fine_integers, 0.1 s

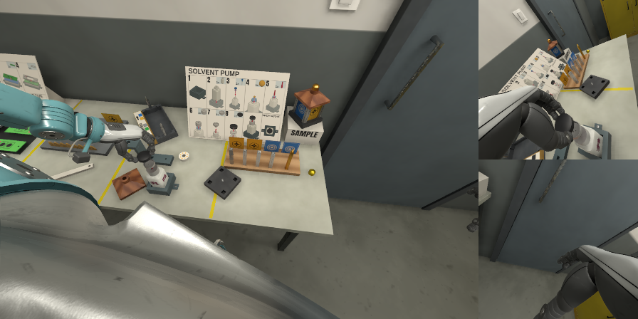R 552 -401 203, 0 0 -100, 98 -17 0, 96, tips 15 -12 123, 24 105 124, 6 106 125. L 268 475 202, 1 -4 -100, -95 31 -2, 34, tips 16 -22 124, 24 -72 126, 6 -72 125. Base. Camera 96 36 678, 51 28 -81, 49 -87 0
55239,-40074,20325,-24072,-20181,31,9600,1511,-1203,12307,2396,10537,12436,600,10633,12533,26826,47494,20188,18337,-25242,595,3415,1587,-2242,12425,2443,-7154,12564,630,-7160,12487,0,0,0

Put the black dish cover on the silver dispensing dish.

55303,-40081,20279,-24067,-20179,35,9600,1500,-1198,12308,2361,10554,12429,605,10634,12532,27127,47334,18993,18004,-24732,-607,1965,1682,-3438,12161,2275,-6531,12451,620,-6654,12392,-3,-1,-1
